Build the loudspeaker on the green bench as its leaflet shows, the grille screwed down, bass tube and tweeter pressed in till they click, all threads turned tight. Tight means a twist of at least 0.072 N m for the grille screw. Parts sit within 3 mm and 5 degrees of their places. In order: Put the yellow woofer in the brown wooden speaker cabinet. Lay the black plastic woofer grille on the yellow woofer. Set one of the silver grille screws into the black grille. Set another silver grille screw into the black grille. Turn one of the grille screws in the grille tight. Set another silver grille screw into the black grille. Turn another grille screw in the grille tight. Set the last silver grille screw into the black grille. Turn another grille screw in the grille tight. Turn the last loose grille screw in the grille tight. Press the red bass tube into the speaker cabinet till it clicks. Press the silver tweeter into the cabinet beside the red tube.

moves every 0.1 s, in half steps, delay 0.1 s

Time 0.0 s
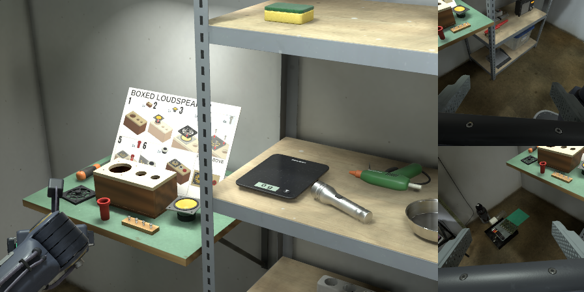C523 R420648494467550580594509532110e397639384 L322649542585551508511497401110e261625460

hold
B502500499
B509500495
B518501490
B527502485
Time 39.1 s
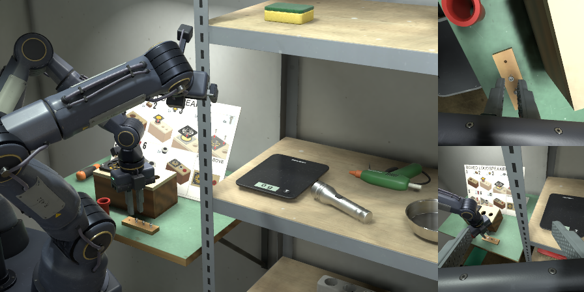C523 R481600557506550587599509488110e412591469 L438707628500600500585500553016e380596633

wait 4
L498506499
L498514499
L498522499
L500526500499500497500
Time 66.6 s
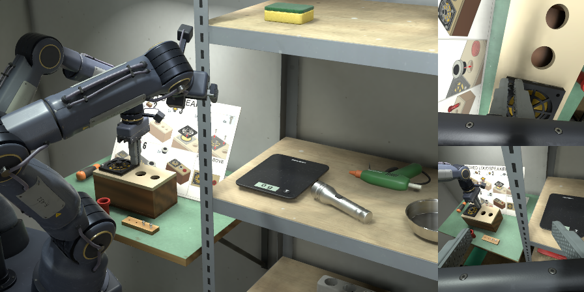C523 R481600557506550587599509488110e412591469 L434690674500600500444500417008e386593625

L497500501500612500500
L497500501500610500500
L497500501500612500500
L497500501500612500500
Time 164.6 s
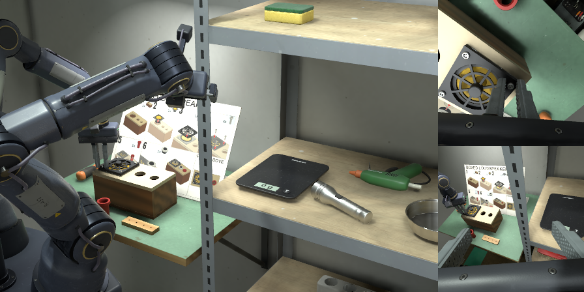C523 R481600557506550587599509488110e412591469 L410690668500600500402500479014e363585626

L499500497500390500500
L498500499500390500500
L498500499500390500500
L499500497500390500500e521498484
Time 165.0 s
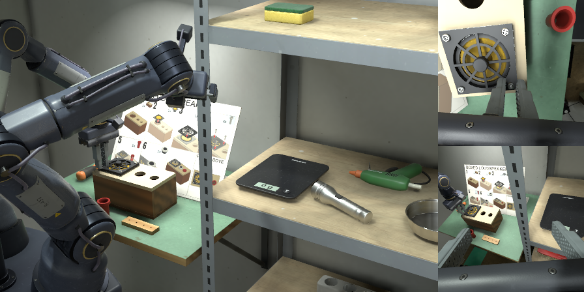C523 R481600557506550587599509488110e412591469 L410690668500600500450500414014e369583621

L499500497500398500486
L499500497500440500500
L500500500500490500500
L500500500500544500500
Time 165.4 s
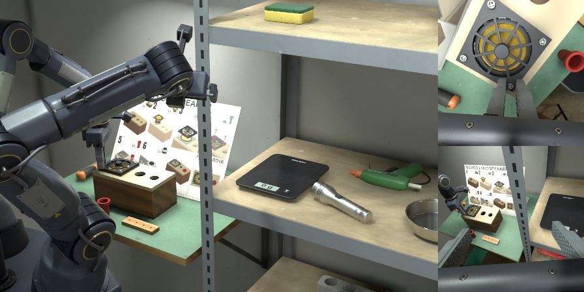C523 R481600557506550587599509488110e412591469 L410690668500600500489500401008e371583619

L500500500500586500500
L500500500500606500500
L500500500500612500500
L498500499498612499500
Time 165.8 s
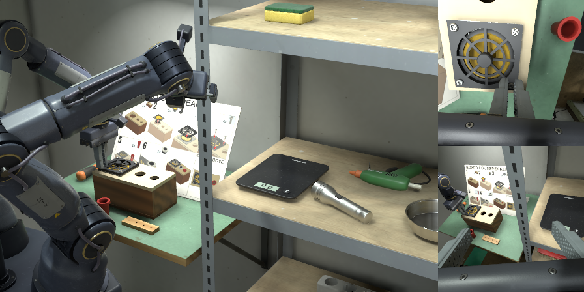C523 R481600557506550587599509488110e412591469 L410690668500600500422500437008e367584623

L498500499500610500500
L498500499500612500500
L498500499500610500500
L498500499500612500500
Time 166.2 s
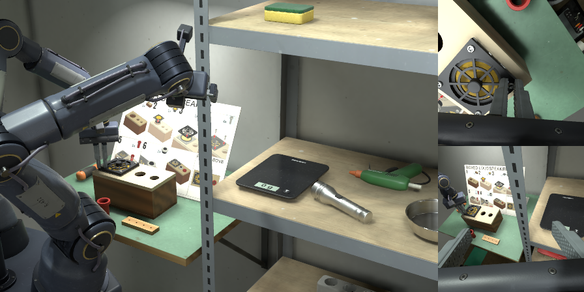C523 R481600557506550587599509488110e412591469 L410691668500600500400500505008e362585627

L498498499500612500500
L498498499500610500500
L498498499500610500500
L498498499500612500500
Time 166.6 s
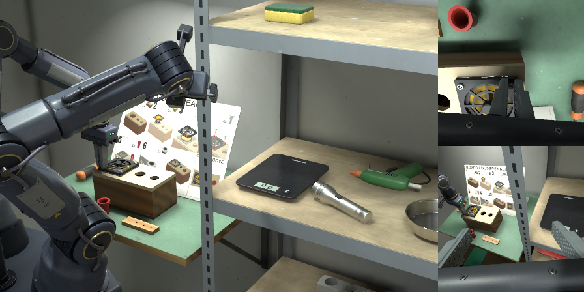C523 R481600557506550587599509488110e412591469 L410691668500600500445500584008e357587631

L498498499500610500500
L498498499500610500500
L497498501500608500500
L497498501500608500500
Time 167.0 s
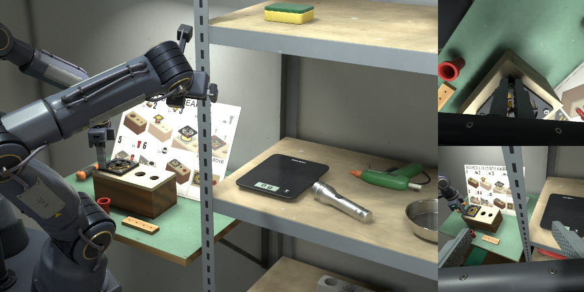C523 R481600557506550587599509488110e412591469 L410691668500600500514500599008e353589634

L497498501500610500500
L498498499500612500500
L498498499501610498500
L498498499501612498500
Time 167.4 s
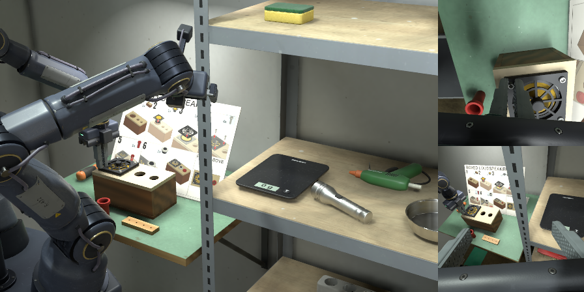C523 R481600557506550587599509488110e412591469 L410691668500600500583500556008e350592637

L498498499500612500500
L498498499500610500500e480518519
L500498500501604498510
L500498500501560498506
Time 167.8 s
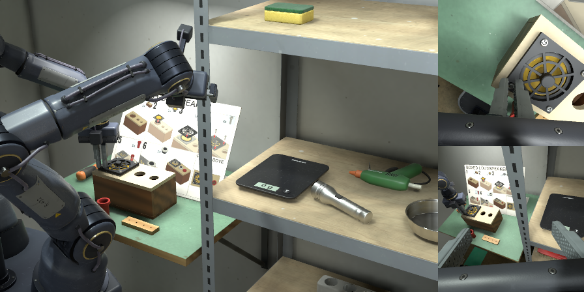C523 R481600558506550587599509488110e412591469 L410691668500600500598500479008e346595641

L501498498500512500500
L501498498500456500500
L499500497500416500500
L498500499500396500500
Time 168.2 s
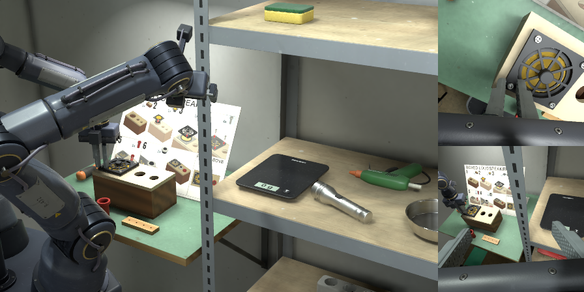C523 R481600558506550587599509488110e412591469 L410691668500600500600500501014e347594640

L498498499500388500500
L498498499500392500500
L498500499500392500500
L499500497500388500500
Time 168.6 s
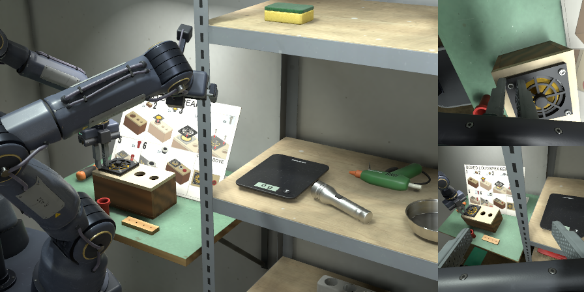C523 R481600557506550587599509488110e412591469 L410691668500600500566500575014e351591636

L499498497500390500500
L498498499500392500500
L498498499500390500500
L500500500500388500500
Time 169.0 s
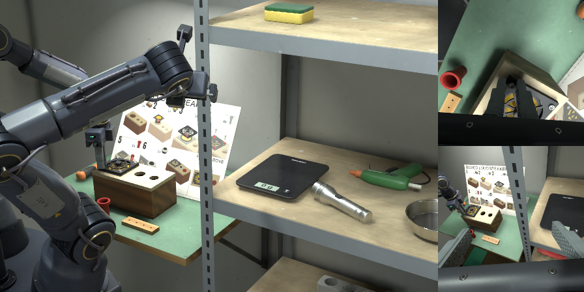C523 R481600557506550587599509488110e412591469 L410690668500600500488500599014e355588633

L500500500500390500500
L498500499500388500500
L498500499500390500500
L498500499500390500500
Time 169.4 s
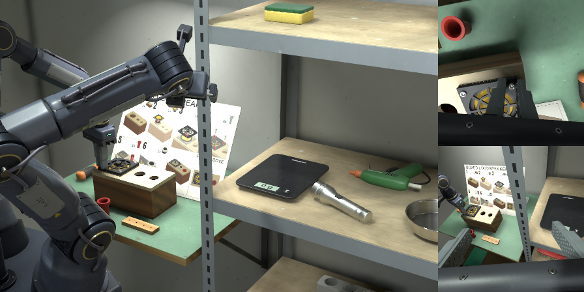C523 R481600557506550587599509488110e412591469 L410691668500600500419500559014e359586629

L498500499500388500500
L499500497500388500500
L499500497500388500500
L498500499500388500500
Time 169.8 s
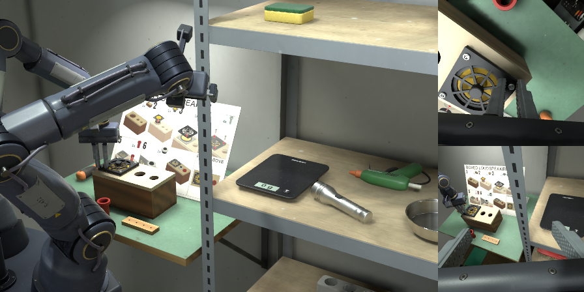C523 R481600557506550587599509488110e412591469 L410691668500600500402500479014e363585625

L498500499500392500500e515496487
L497500501500392500500
L497500501500388500500
L498500499500388500500
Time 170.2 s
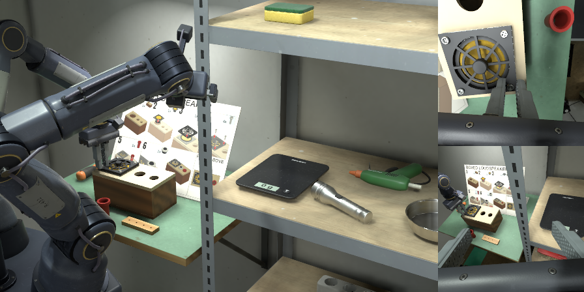C523 R481600557506550587599509488110e412591469 L410690668500600500458500409014e368584622

L498500499500396500486
L498500499500438500500
L498500499500482500500
hold
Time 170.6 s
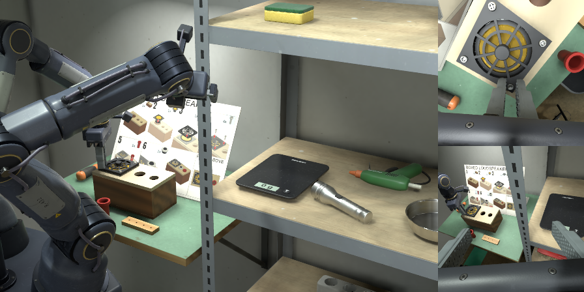C523 R481600557506550587599509488110e412591469 L410690668500600500495500400008e371583620

hold
L499500497500502500500
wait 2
L499500497500544500500
L499500497500586500500
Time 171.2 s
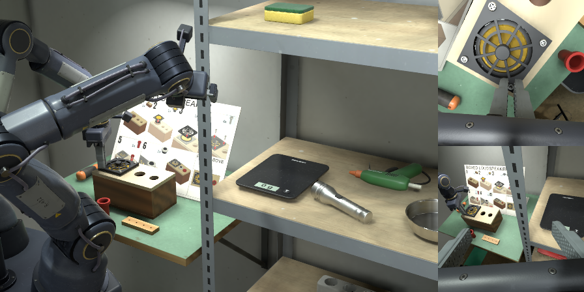C523 R481600557506550587599509488110e412591469 L410690668500600500490500401007e370583620

L498500499500604500500
L498500499500610500500
L498500499500612500500
L498500499500608500500
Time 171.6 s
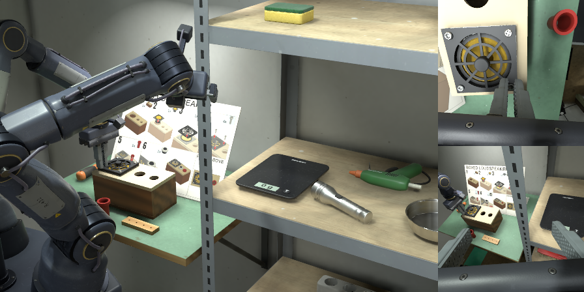C523 R481600557506550587599509488110e412591469 L410690668500600500422500438007e365584624

L498500499500610500500
L500500500500610500500
L500500500500610500500
L500498500500612500500
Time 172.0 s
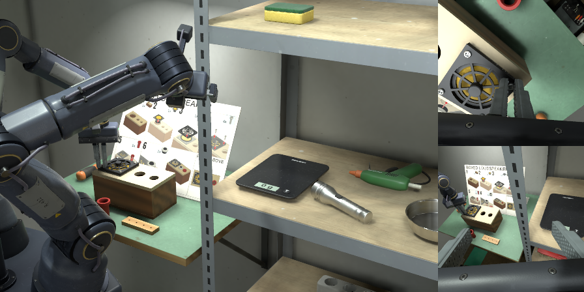C523 R481600557506550587599509488110e412591469 L409691668500600500401500515007e360586628

L500498500500612500500
L500498500501610498500
L501498498501610498500
L501498498500610500500
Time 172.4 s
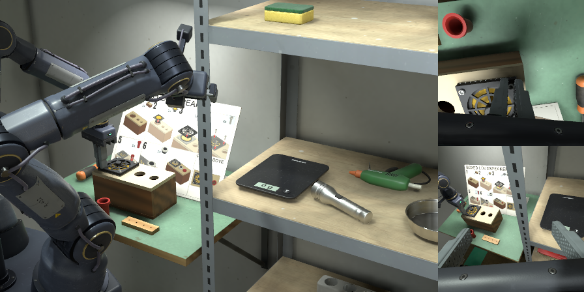C523 R481600557506550587599509488110e412591469 L409691668500600500453500588007e356587631

L501498498500612500500
L501498498501612498500
L501498498501612498500
L501498498500614500500
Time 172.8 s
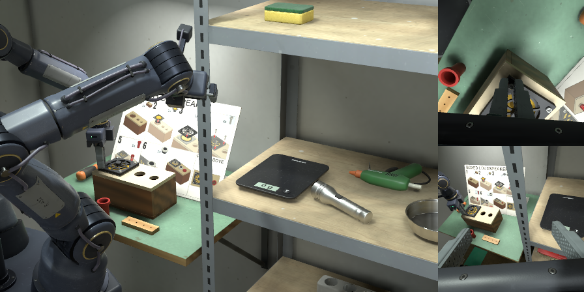C523 R481600558506550587599509488110e412591469 L409691668500600500534500594007e352590635

L501498498500612500500
L501498498500610500500
L501498498500610500500
L501498498500610500500e479516521
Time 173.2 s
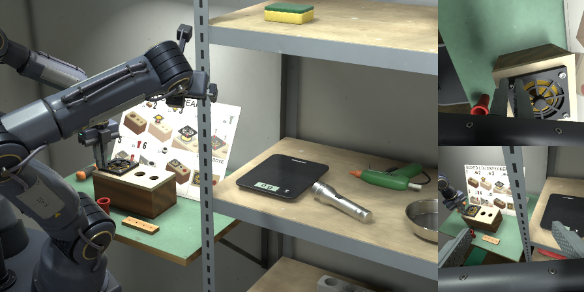C523 R481600558506550587599509488110e412591469 L410691668500600500588500547007e349592638

L501498498500610500500
L499498497500602500510
L499498497501562498506
L499498497500512500500
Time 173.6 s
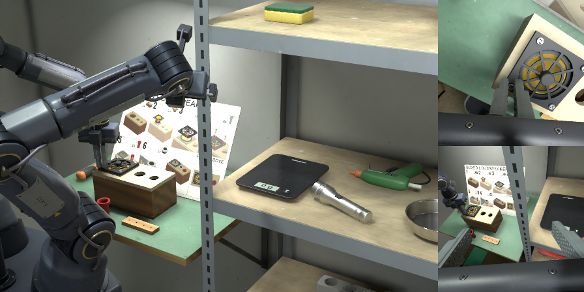C523 R481600558506550587599509488110e412591469 L410691668500600500596500473007e345595641

L499498497500456500500
L498500499500414500500
L498500499500398500500
L498498499500392500500
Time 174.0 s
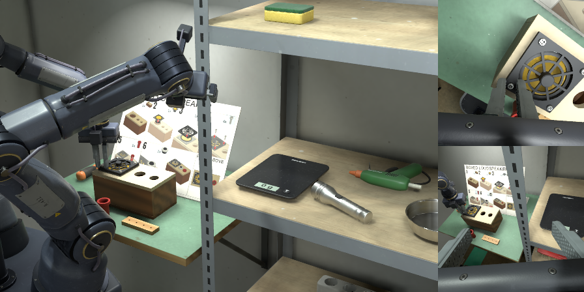C523 R481600557506550587599509488110e412591469 L410691668500600500598500522013e348593639

L498498499500388500500
L500500500500388500500
L498500499500390500500
L498498499500390500500
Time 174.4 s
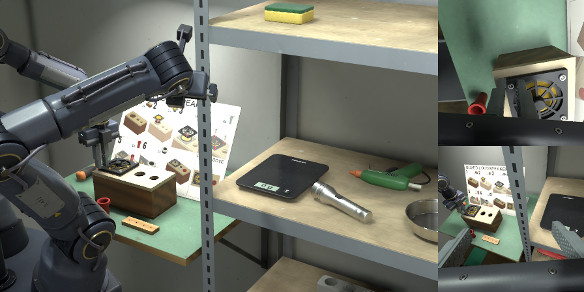C523 R481600557506550587599509488110e412591469 L410691668500600500557500582014e352590636

L498498499500390500500
L498500499500388500500
L499500497500390500500
L501500498500388500500
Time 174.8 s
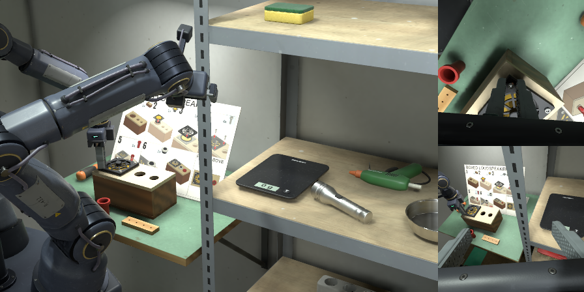C523 R481600557506550587599509488110e412591469 L410691668500600500469500595013e355588632

L500498500500388500500
L498500499500390500500
L498500499500390500500
L498500499500390500500
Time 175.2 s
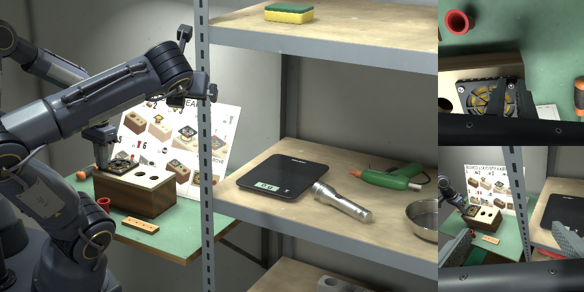C523 R481600557506550587599509488110e412591469 L410691668500600500408500540013e360586629

L498500499500390500500
L498500499500388500500
L498500499500390500500e516496485
L498500499500388500500
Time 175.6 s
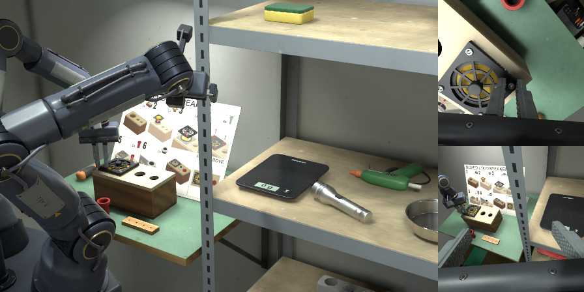C523 R481600557506550587599509488110e412591469 L410691668500600500405500469014e364585625

L498500499500390500500
L498500499500388500500
L498500499500388500500
L498500499500398500486
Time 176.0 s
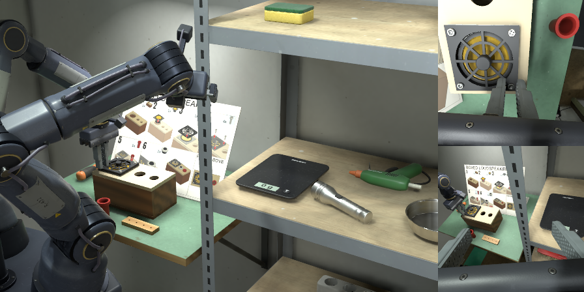C523 R481600557506550587599509488110e412591469 L410690668500600500459500409014e369584621

L498500499500440500500
L498500499500492500500
L498500499500544500500
L498500499500584500500
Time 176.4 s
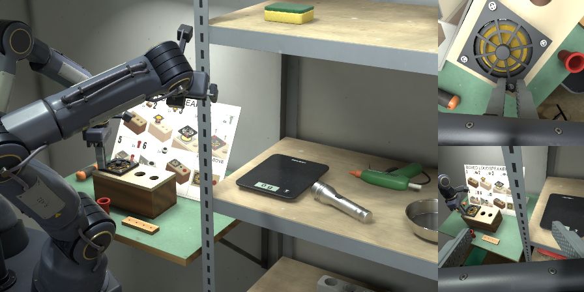C523 R481600557506550587599509488110e412591469 L410690668500600500482500402008e370583620

L498500499500606500500
L498500499500610500500
L498500499500612500500
L498500499500610500500
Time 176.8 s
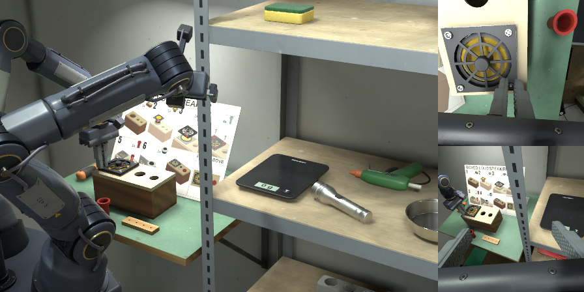C523 R481600557506550587599509488110e412591469 L410691668500600500422500438008e365584624

L498500499500608500500
L498500499500610500500
L500498500500612500500
L500498500500612500500
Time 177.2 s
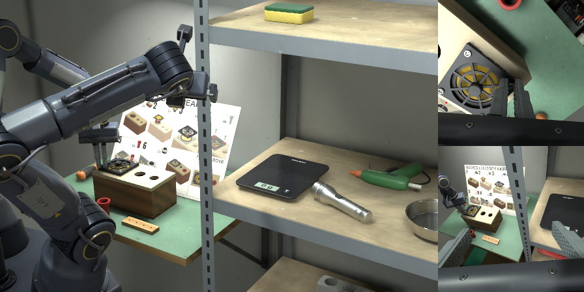C523 R481600557506550587599509488110e412591469 L410691668500600500401500515008e360586628

L500498500501610498500
L500498500501610498500
L500498500500610500500
L500498500500608500500
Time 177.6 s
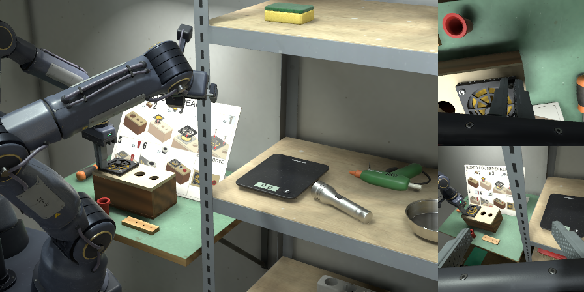C523 R481600557506550587599509488110e412591469 L410691668500600500445500584008e356588632

L500498500500610500500
L501498498501610498500
L499498497501612498500
L499498497500610500500
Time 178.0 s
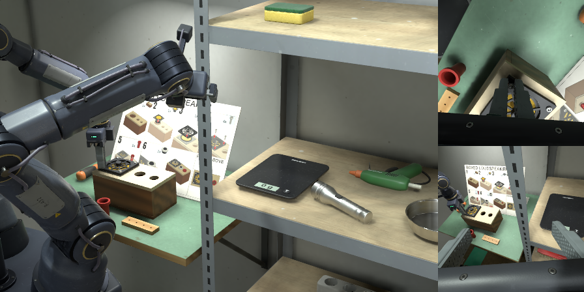C523 R481600558506550587599509488110e412591469 L410691668500600500525500597008e352590635

L499498497500610500500e479516521
L499498497500612500500
L501498498500610500500
L499498497500610500500
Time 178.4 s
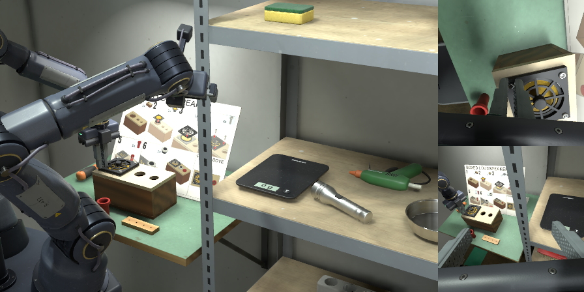C523 R481600558506550587599509488110e412591469 L410691668500600500593500537008e348593639

L499498497501608498500
L498498499500602500510
L498498499500562500506
hold
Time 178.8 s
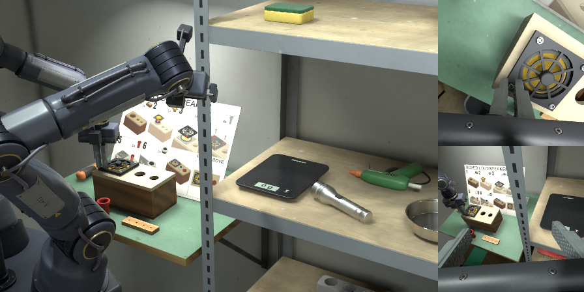C523 R481600558506550587599509488110e412591469 L410691668500600500596500471015e346595641

L498498499501500498500
hold
L498500499500498500500
hold
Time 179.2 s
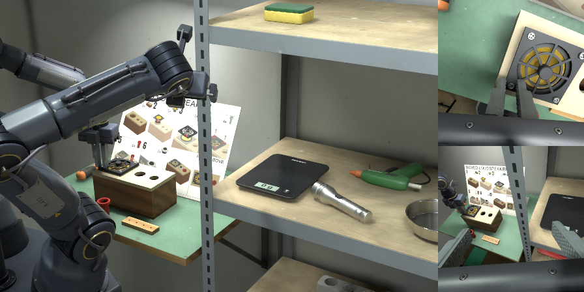C523 R481600557506550587599509488110e412591469 L410690668500600500596500471014e345595641

hold
hold
L501498498500460500500
L501498498500418500500
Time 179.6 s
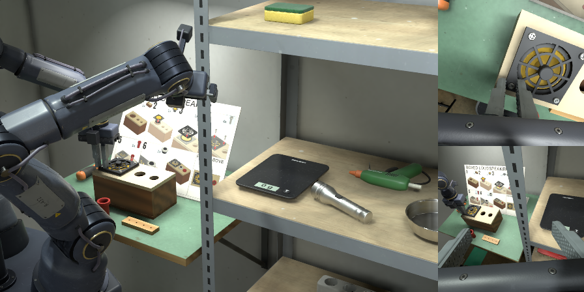C523 R481600558506550587599509488110e412591469 L410691668500600500599500483014e346595641

L499498497500402500500
L498500499500396500500
L498500499500396500500
L498498499500394500500
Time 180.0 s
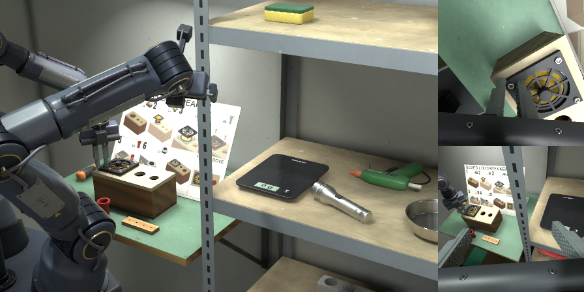C523 R481600557506550587599509488110e412591469 L410691668500600500583500556014e349592638

L499498497500396500500
L501498498500396500500
L500500500500396500500
L498500499500396500500
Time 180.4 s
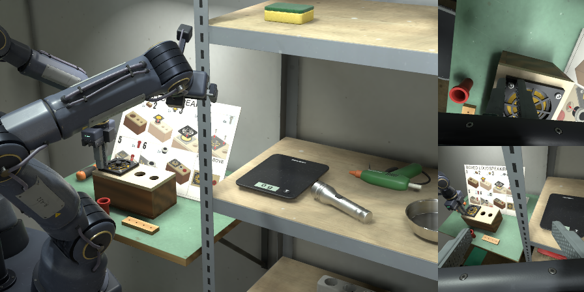C523 R481600557506550587599509488110e412591469 L410691668500600500520500598014e353589634

L498498499500396500500
L498498499501398498500
L500500500501394498500
L499500497498404499486
